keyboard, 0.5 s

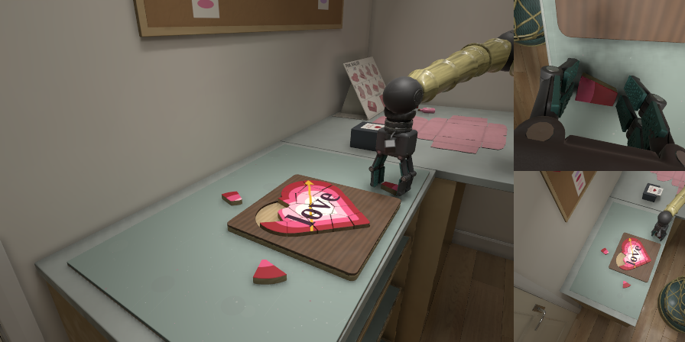R 340 380 758, 0 100 0, -64 1 77, 63. Camera 417, -2 40 92, 100 4 0

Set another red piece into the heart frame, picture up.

> x18
